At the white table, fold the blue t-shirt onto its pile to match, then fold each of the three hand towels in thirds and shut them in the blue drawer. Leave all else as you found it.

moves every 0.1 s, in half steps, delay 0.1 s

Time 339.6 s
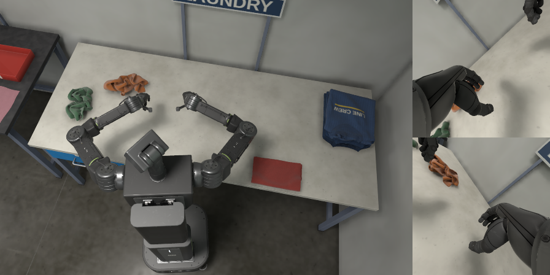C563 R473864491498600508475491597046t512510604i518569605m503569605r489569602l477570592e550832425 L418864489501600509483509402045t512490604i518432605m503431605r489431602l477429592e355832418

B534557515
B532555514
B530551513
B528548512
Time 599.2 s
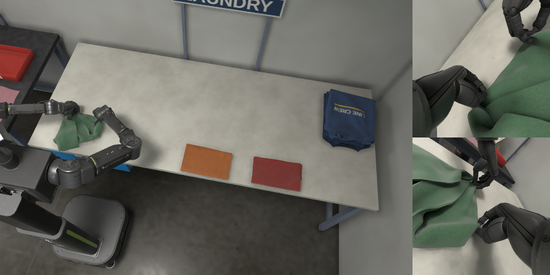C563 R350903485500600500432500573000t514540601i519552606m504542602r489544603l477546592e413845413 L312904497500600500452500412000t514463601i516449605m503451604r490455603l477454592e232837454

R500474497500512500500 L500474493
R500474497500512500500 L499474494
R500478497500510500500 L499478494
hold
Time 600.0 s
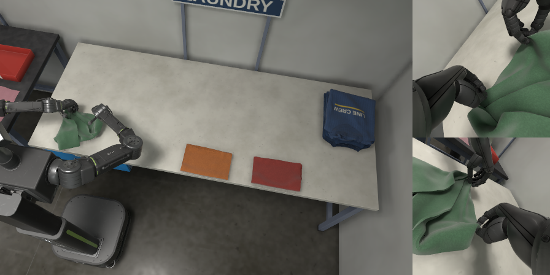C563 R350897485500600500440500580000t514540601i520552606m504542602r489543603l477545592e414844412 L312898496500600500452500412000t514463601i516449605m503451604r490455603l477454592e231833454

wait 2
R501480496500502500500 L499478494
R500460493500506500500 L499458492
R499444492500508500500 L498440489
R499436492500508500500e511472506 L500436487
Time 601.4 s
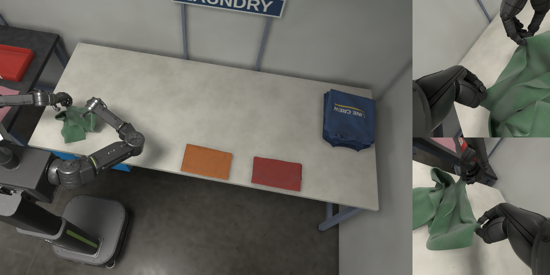C563 R350874483500600500449500586000t513540601i519552606m503542602r489543603l477545592e418834413 L312873493500600500452500412000t514463601i516449605m503451604r490455603l477454592e226821455

R500430497502506501500 L499432492501500498500
R500430497502506501500t503520489m500498499l500499500 L498432493
R500430497502506501500i498480492r500499500 L498430493501500498500
R500432497502506501500 L499430492
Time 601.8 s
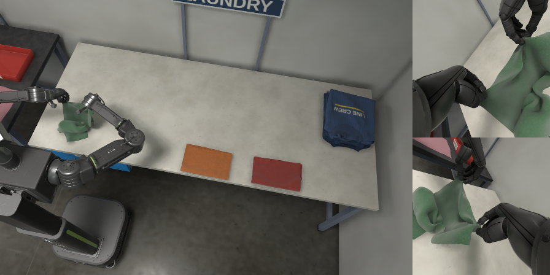C563 R350864483499600501452499588000t513540601i519552606m503542602r489543603l477545592e418831414 L312864492501600501452501412000t514463601i516449605m503451604r490455603l477454592e225817455

R500432497502506501500t503520489 L499430492503500500500
R500430497503506500500e502456511 L499432492e498456499
R500430497503506500500e504444511 L499432492e496444499
R500430497502506501500e506434509 L499430494501500498500e501442498
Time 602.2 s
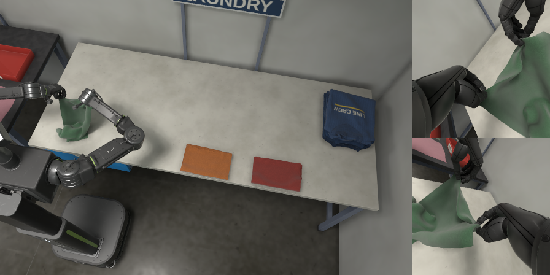C563 R350853483499600502455498589000t514541601i521552606m503541602r489542603l477544592e419826416 L312853491501600502452503412000t514463601i516449605m503451604r490455603l477454592e225812455

R500428500502506501500e502432507 L500428497e501444496
R501426506502508501500e500430507 L500426503503500500500e502440494
R501424508502508501500e497430508 L501424508503500500500e506444495
R503424510502508501500l500499500e495430506 L501424508e506444492
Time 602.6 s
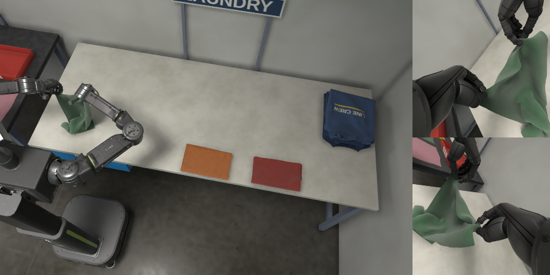C563 R350842484498600503458496591000t514541601i521552606m503541602r489542603l477544592e419816417 L311842491502600503452504412000t514463601i516449605m503451604r490455603l477454592e224802454

R503424510502508501500e493430502 L503422510e506446492
R503424510503508500500e492430501 L503424510504500498500e507448490
R501422508504506501500e490430500 L503424510e509454492
R501422508504506501500e488432499 L501424508e510454490
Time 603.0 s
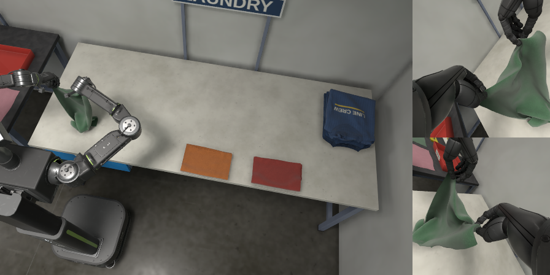C563 R350830486498600504462495593000t514542601i522552606m503541602r489542603l477543592e419804417 L312830493502600504452505412000t514463601i516449605m503451604r490455603l477454592e225793453

R501424508503508502500e485434496 L501422508i501518493e510450487
R503424510502508501500e484442498 L501424508501500498500e511452488
R501428508502506501500e484446498 L501426508502500497500m500507497e511452486
R502430507e484448495 L502432507e512454484
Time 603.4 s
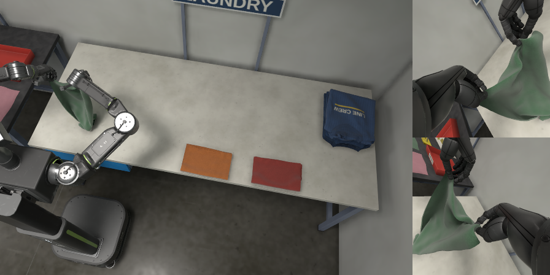C563 R350818488498600506466494594000t513542601i522552606m503541602r489542603l477543592e417794417 L312818495503600505452506413000t515463601i518449605m503451604r490455603l477454592e227785451

R501434506503502500500e484454495 L501434506503500500500r500501500l500501500e512458487
R502434504503500500500e484454495 L501436506503500500500e514466488
R500434503e482454494 L501436506e514464488
R501436506e481458496 L501436506e516462485
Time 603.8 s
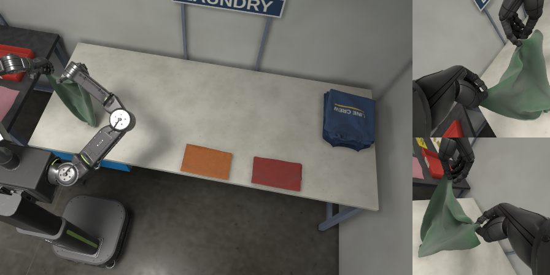C563 R351808489498600507468493594000t513542601i522552606m503541602r489542603l477543592e414786416 L312807496504600506452507413000t515463601i519449606m503451604r490456603l477454592e228778449

R501436506503500500500e481464498 L502436504503500500500e516462485
R501440506e481466498 L500438503e515464484
R500456503e487476498 L500456500e511474488
R498474499502500501500 L500474500
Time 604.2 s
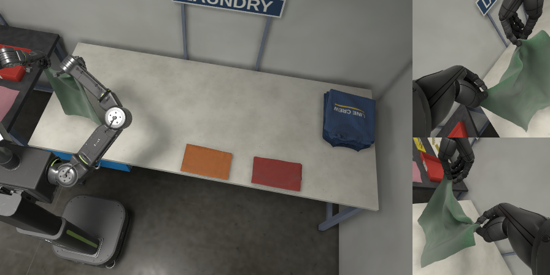C563 R351798490498600508467492594000t513542601i522552606m503541602r489542603l477543592e412779415 L313798498504600507452508413000t515463601i519449606m503451604r490456603l477455592e231772446

hold
R500496497
hold
hold
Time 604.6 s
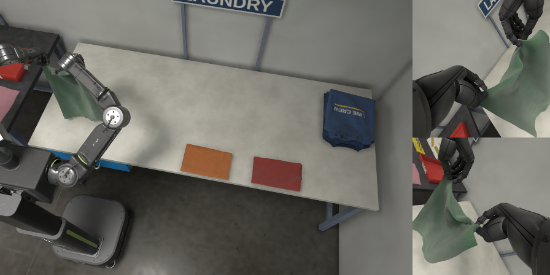C563 R351794491497600508468491594000t513542601i522552606m503541602r489542603l477543592e411777415 L313794498504600508452509413000t515463601i519449606m503451604r490456603l477455592e232770445

hold
hold
hold
R499498494
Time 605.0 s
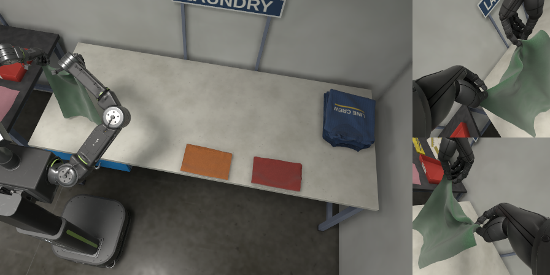C563 R351795491497600508468491594000t513542601i522552606m503541602r489542603l477543592e411777415 L313794498504600508452509413000t515463601i519449606m503451604r490456603l477455592e232770445

hold
hold
R500498497
hold
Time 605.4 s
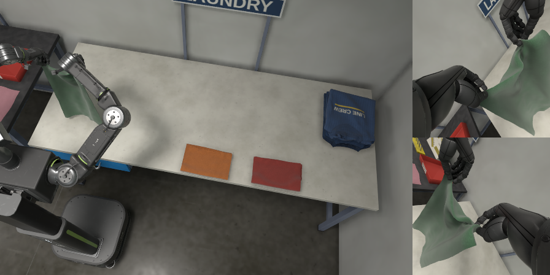C563 R351794490497600508468491594000t513542601i522552606m503541602r489542603l477543592e411777414 L313795498504600508452509413000t515463601i519449606m503451604r490456603l477455592e232770445

hold
hold
hold
hold
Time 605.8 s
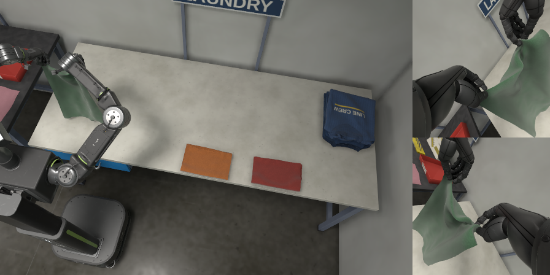C563 R351794490497600508468491594000t513542601i522552606m503541602r489542603l477543592e411777414 L313795498504600508452509413000t515463601i519449606m503451604r490456603l477455592e232770445

hold
hold
hold
B498497500
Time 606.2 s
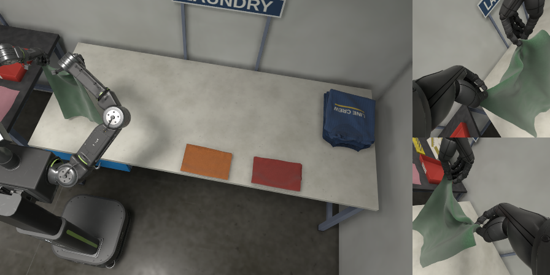C563 R351794490497600508468491594000t513542601i522552606m503541602r489542603l477543592e411777414 L313795498504600508452509413000t515463601i519449606m503451604r490456603l477455592e232770445

B493490500
B487483500
B482476500
B478469500
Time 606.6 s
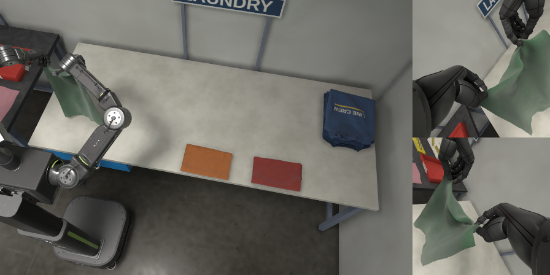C563 R353795488498600508467492594000t513542601i522552606m503541602r489542603l477543592e414777411 L315795496504600507452508413000t515463601i519449606m503451604r490456603l477455592e234770442

B474463501
B470458501
B466453501
B463448500
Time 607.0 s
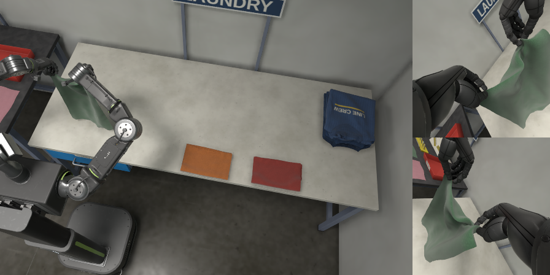C563 R366794474497600508467491594000t513542601i522552606m503541602r489542603l477543592e426777398 L328795482504600508452509413000t515463601i519449606m503451604r490456603l477455592e247770429

B460445500
B458443501
B457441501
B457440501
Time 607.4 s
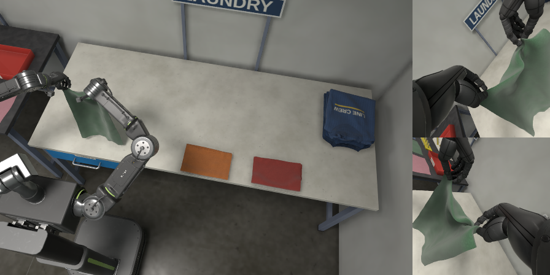C563 R385794454497600508467491594000t513542601i522552606m503541602r489542603l477543592e445777378 L347794461504600508452509413000t515463601i519449606m503451604r490456603l477455592e266770408

B457440501
B458441501
B459443500
B461446500
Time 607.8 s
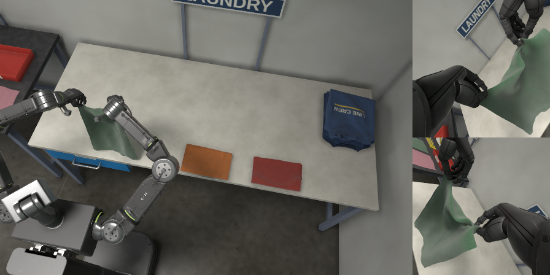C563 R406794432497600508467491594000t513542601i522552606m503541602r489542603l477543592e466777356 L368795439504600508453509412000t515463601i519449606m503451604r490456603l477455592e287770386

B464450500
B467454501
B470459501
B475465501
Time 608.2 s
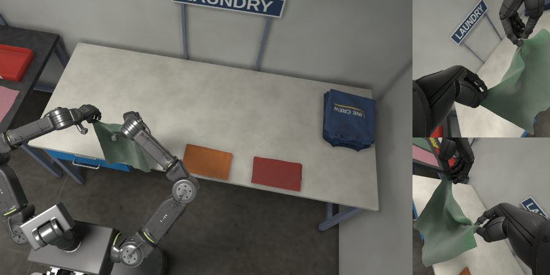C563 R424794413497600508467491594000t513542601i522552606m503541602r489542603l477543592e484777338 L386794420504600508453509412000t515463601i519449606m503451604r490456603l477455592e305770367

B480472500
B484478500
B489485500
B494492500
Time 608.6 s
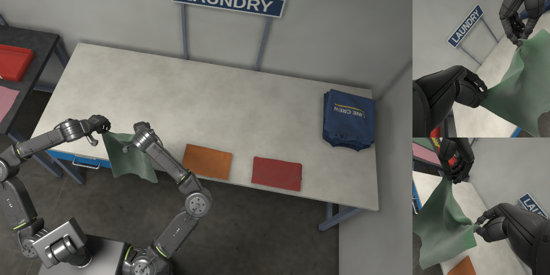C563 R435794402497600508467491594000t513542601i522552606m503541602r489542603l477543592e494777327 L397794409504600508453509412000t515463601i519449606m503451604r490456603l477455592e315771356

hold
hold
hold
hold
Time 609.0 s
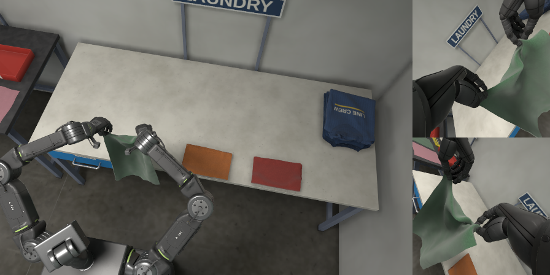C563 R436795400497600508467491594000t513542601i522552606m503541602r489542603l477543592e496777325 L397795408504600508453509412000t515463601i519449606m503451604r490456603l477455592e317770354

hold
hold
hold
hold
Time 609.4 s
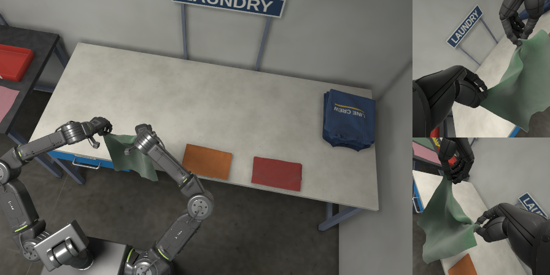C563 R436794400497600508467491594000t513542601i522552606m503541602r489542603l477543592e496777325 L398794407504600508453509412000t515463601i519449606m503451604r490456603l477455592e317770354

hold
hold
hold
hold
